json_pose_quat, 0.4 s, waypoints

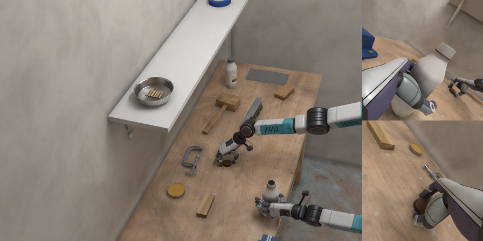R 536 -649 14, -1 0 -100, 94 -34 -1, 45, tips 15 18 122, 23 78 123, 6 77 122, -9 31 77, -18 32 70. L 510 -330 79, -4 -96 -28, -100 5 -4, 81, tips 15 0 122, 21 -95 121, 4 -96 123, -12 -96 120, -28 -93 102. Camera 1259 799 1661, -25 -72 -64, -92 40 -8
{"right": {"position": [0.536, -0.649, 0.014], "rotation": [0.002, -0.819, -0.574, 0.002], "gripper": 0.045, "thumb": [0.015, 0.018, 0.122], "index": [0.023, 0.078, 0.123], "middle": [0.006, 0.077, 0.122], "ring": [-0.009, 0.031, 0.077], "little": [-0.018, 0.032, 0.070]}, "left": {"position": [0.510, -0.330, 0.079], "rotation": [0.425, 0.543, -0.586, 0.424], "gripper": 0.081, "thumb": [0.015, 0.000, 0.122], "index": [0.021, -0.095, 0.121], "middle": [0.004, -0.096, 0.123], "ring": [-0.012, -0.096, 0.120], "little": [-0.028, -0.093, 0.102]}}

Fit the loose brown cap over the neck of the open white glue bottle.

{"right": {"position": [0.537, -0.650, 0.014], "rotation": [0.002, -0.817, -0.576, 0.003], "gripper": 0.046, "thumb": [0.015, 0.017, 0.122], "index": [0.023, 0.076, 0.123], "middle": [0.006, 0.077, 0.123], "ring": [-0.009, 0.031, 0.078]}, "left": {"rotation": [0.424, 0.545, -0.585, 0.425], "gripper": 0.072, "thumb": [0.015, -0.003, 0.122], "index": [0.021, -0.081, 0.123], "middle": [0.004, -0.093, 0.123], "ring": [-0.012, -0.092, 0.120], "little": [-0.028, -0.092, 0.103]}}
